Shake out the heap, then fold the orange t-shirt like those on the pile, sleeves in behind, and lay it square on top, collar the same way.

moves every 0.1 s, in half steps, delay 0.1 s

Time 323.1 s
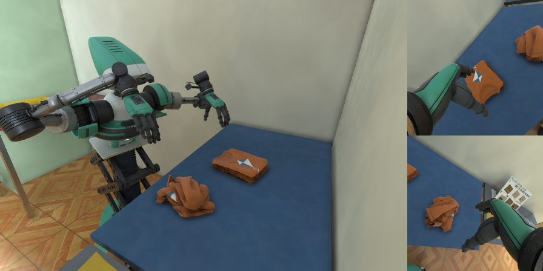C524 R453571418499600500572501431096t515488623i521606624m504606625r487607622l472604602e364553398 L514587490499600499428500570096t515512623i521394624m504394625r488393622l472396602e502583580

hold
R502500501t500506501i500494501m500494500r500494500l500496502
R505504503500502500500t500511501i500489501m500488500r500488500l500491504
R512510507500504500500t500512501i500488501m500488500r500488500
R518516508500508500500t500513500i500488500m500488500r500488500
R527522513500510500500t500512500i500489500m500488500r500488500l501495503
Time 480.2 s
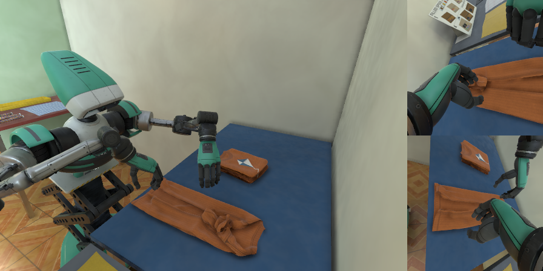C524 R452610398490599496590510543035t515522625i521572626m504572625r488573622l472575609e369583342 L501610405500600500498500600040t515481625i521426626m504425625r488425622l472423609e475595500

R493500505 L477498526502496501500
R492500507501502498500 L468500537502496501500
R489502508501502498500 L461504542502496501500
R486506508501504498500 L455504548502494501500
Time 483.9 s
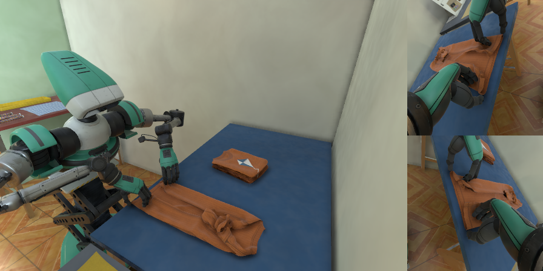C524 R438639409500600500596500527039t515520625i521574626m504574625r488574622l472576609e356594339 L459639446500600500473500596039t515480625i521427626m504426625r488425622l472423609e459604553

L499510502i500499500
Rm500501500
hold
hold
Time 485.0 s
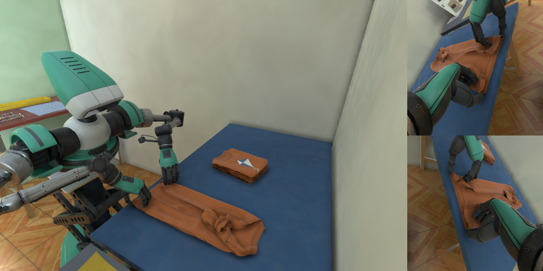C524 R438640409501600500596499527031t515524625i521571626m504570625r488570622l472573609e356594339 L459639445501600499473501596032t515476625i521429625m504429625r488429622l472428609e459605553

R504504500t500504500i500494500m500495500r500495500l500495500 L501508498t500495500i500505500m500505500r500505500l500505500
Rt500505500i500494500m500495500r500495500l500495500 L501508498t500495500i500506500m500505500r500505500l501505500
R504506500t500504500i500493500m500495500r500495500l500495500 L501508498t500495500i500506500m500505500r500505500l501505500
Rt500505500i500493500m500495500r500495500l500494500 L501508498t500495500i500506500m500505500r500505500l500505500
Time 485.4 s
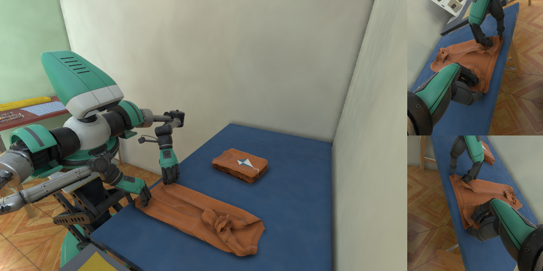C524 R439640409501600500596499528019t515531625i521565626m504564625r488563622l472565609e357594340 L459639444501600499473501596019t515470625i521435626m504436625r488436622l472435609e460605552

R504506502t500505500i500492499m500495500r500495500l500494500 L501508498t500495500i500507500m500505500r500506500l500505500
R502506501t500505500i500492499m500495500r500495500l500494500 L501508498t500495500i500507500m500505500r500506500l500505500
R504506500t500505500i500492499m500495500r500494500l500494500 L501508498t500495500i500501499m500505500r500506500l500505500
Rt500505500i500495500m500495500r500494500l500494500 L501510498t500494500m500505500r500506500l500505500
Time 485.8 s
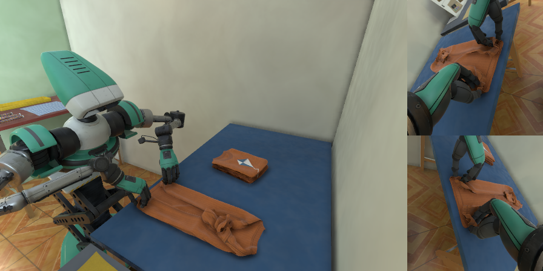C524 R440640409501600500596499527007t515536625i521558626m504558625r488556622l472558609e358594340 L460639443500600499472501596008t515464625i521440627m504442625r488444622l472441609e461606551

R503506499t500506500i500500499m500495500r500494500l501494500 L501510498t500494500m500505500r500506500l500505500
R503506499t500507499m500495500r500494500l501494500 L501508498t500493500m500505500r500506500l500505500
Rt500509499m500494500 Lt500493499m500505500r500505499l500505500
Rt500503499m500494500 Lt500493499m500506500l500504500
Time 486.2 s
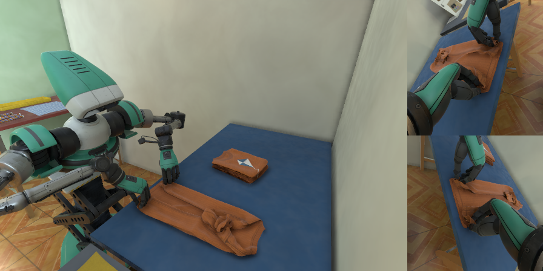C524 R441640409501600500596499528001t515539626i521557625m504553626r487549622l472550610e359594340 L460639443500600499473501596001t515459626i521440625m504447626r488451622l472447609e461606550

Rt501516494i500493498m501496498r500501499l500501500 Lt500496499m500506500
Rt503534484i499483494m501492495r500500499l500501500 Lt501486495i500505499m501503498r500497500l500498500
Rt506547471i499475488m501488492 Lt504467485i499516495m501509495r500499500l500499500
Rt507548469i498474487m501486492 Lt506454472i499524490m502513492
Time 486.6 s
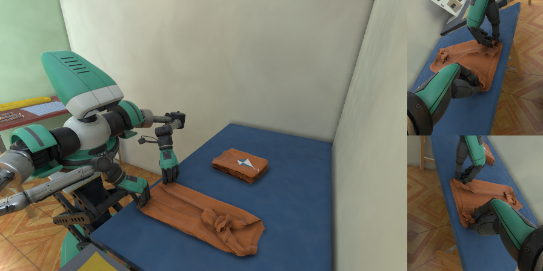C524 R441640409501600500596499528000t515540625i521557625m504552626r488548621l473550610e359594340 L460639443500600500473501596000t515456625i521441625m504451626r488452621l472450609e461606550

Lt507454471i499525489
Li499526488l500501500
Li499528487r500501500
Lt506463474m500502499
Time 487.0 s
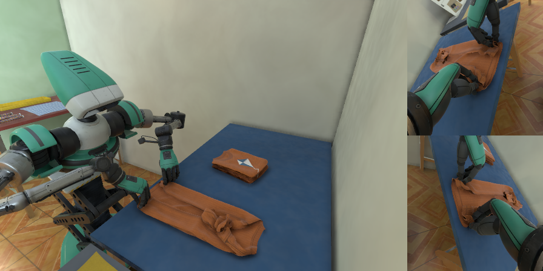C524 R441640409501600500596499527000t516541625i522557625m504553626r488548621l473550610e359594340 L460639443501600499473501596000t516445622i521438626m505462619r488452621l472450609e461606550

Lm500501500
hold
Rt506546470 Lm500502499
R500498500 L502500501500500500500
R500488500502502501500 L502490501e502488501
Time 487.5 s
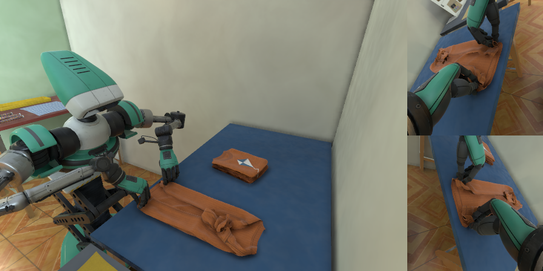C524 R441639409501600500596499527000t517541625i522557625m504553626r488548621l473550610e359594340 L460639443500600499473501596000t515445622i520438626m505462620r488453621l472450609e461606550

R500480500501502498500 L503480499498498499500
R500474500501504498500 L501472498
R501472498502504496500 L501470498496498500500
R505470496 L504470497496496500500
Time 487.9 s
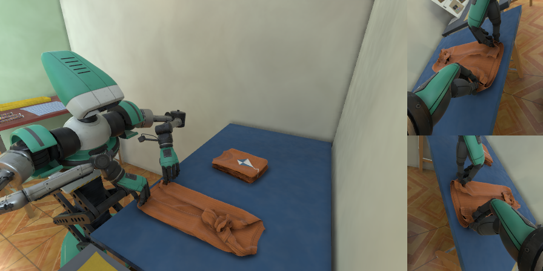C524 R441636409501600500597499525000t517541625i522556625m504553626r488548621l473550610e359593340 L460635443501600498472502596000t515445622i520438626m505462620r488453621l472450609e462604550

R507468495500502496500 L509468496496496498500
R510464494500504496500 L510466494496496498500
R513462493500504496500 L513462493496496500500
R515460490502504496500 L516462493494496499500
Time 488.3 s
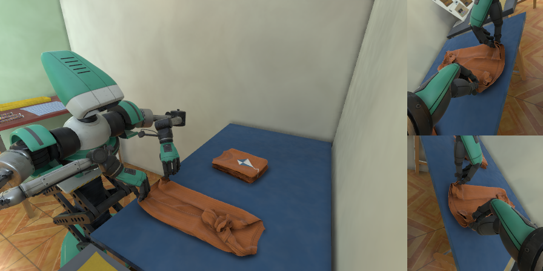C524 R443629408505600501597495523000t516541625i522556625m504553626r488548621l473550610e359590340 L462629442502600496469505595000t515445622i520438626m505462620r488453621l472450609e463603549

R519460490501504494500 L519460490495496497500
R524460486501506494500 L523458487495496497500
R517470489 L517470489
R508484493501502498500 L510486494
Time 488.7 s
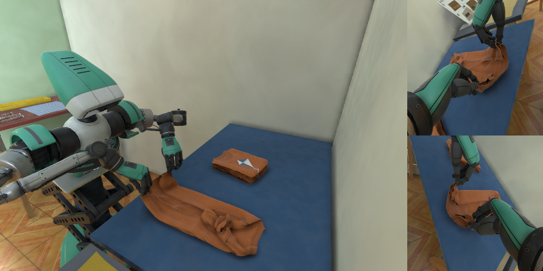C524 R446622406508600501598492520000t516541625i522556625m504553626r488548621l473550610e360589340 L465622440503600492467508594000t515445622i520438626m505462620r488453621l472450609e464602547

hold
hold
hold
hold
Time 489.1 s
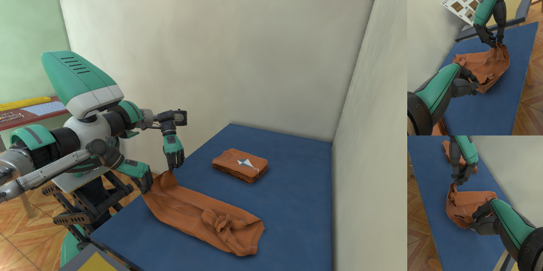C524 R447620405509600502598491520000t516541625i522557625m504553626r488548621l473550610e360588340 L467620439503600492467509594000t515445622i520438626m505462620r488453621l472450609e465602546

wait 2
R512484491500502496500e499486502 L516482495496498498500
R528468479501506494500e502486501 L533466491492496498500
R539456471502506492500e506488501 L545456484490494497500
R544458469502506492500e512492502 L547460480492494498500
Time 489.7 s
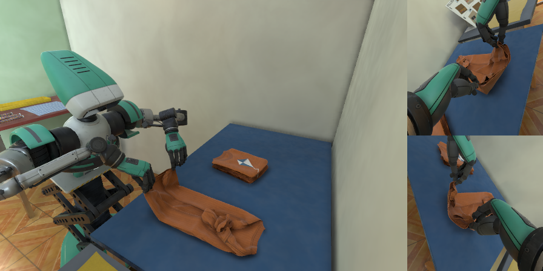C524 R452615402512599502598488517000t516541625i522557625m504553626r488548621l473550610e360586340 L472615437504599488465513593000t515445622i520438626m505462620r488453621l472450609e466601545

R548460467502506492500 L555460475493494496500
R554460464500508491500 L558460473493494496500
R557466463500508491500 L562466470493494496500
R561468460500506491500 L565470469491494495500
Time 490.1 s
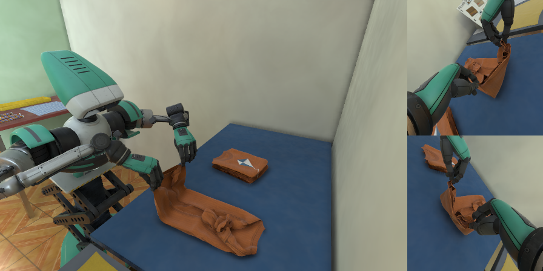C524 R462607395518598502598482512000t516541625i522557625m504553626r488548621l473550610e364585341 L483607431507598484462517591000t515445622i520438626m505462620r488453621l472450609e469601538

R564472458500506491500 L570474468491494495500
R570476456500508491500 L574478465491494495500e515494465
R571482457500508491500 L576482462491494495500
R572488455500508491500 L576488462491494495500
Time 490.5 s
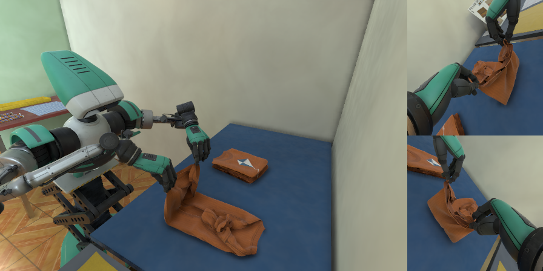C524 R476603386523597502597477507000t516541625i522557625m504553626r488548621l473550610e371585342 L498603424510597479459523588000t515445622i520437626m505462620r488453621l472450609e472600530

R574494456501508489500 L576494462491494495500
R575500459501508489500e533500514 L577498460491494495500
R574506461500506491500 L575504459491494495500
R572508460499506490500 L574508461491494495500
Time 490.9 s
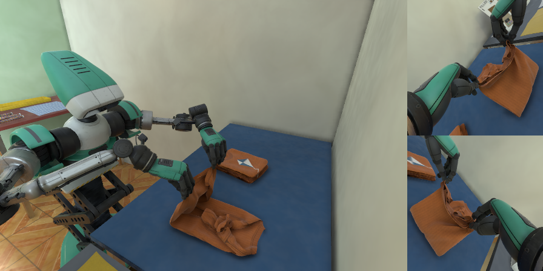C524 R490602379528596502596472503000t516541625i522557625m504553626r488548621l473550610e376585344 L512602416513596475456528585000t515445622i520437626m505462620r488453621l472450609e474600523

R570516461499508490500 L570518463491492495500
R566520463499508490500 L568520464492492493500
R562524466500508491500 L562524466492494493500
R559528468500508491500 L559528468492494493500
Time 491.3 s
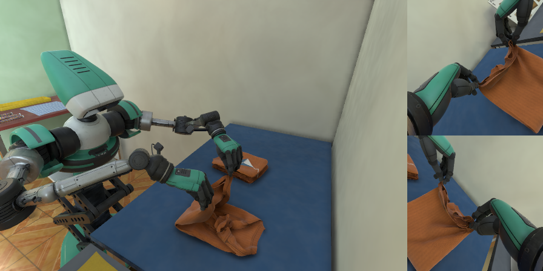C524 R505606370534594499594466498000t516542625i522557625m504553626r488548621l473550610e386587349 L527606408517594470453534581000t515445622i520437626m505462620r488453621l472450609e475602512

R553532470499506490500 L554532473491494495500
R548534474499506490500 L550536475491494495500
R542536477500506491500 L545536477494494494500
R538536480499506493500 L538538477494494494500
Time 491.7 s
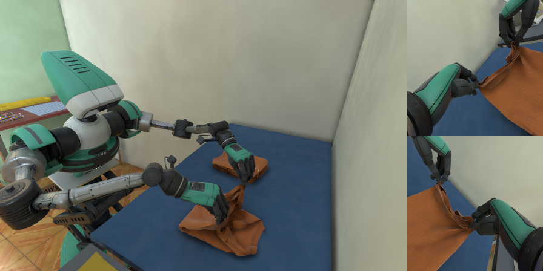C524 R515612364539592498592461494000t516542625i522557625m504553626r488548621l473550610e391591353 L538613402521592466451539578000t515445622i520437626m505462620r488453621l472450609e474604506

R531538481499506493500 L533538482494494494500
R528538486499506493500 L528540486493496496500
R523538487499506493500 L525538488496496495500e497510489
R519538490499506493500 L519538490495496497500
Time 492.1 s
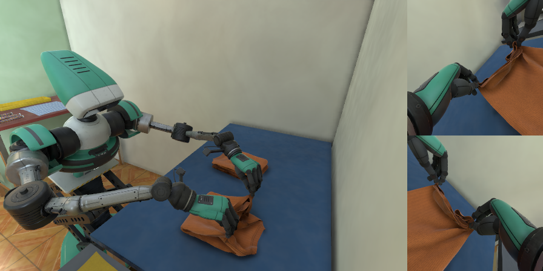C524 R521619361543590496590457491000t516542625i522557625m504553626r488548621l473550610e394594355 L543620399524590464450543575000t515445622i520437626m505462620r488453621l472450609e474606502

R515536490499506493500 L516534493496496495500
R513534493498504495500 L511534492495496497500
R509532496498504495500 L509532496495496497500
R505530498498504495500 L506530497495496497500
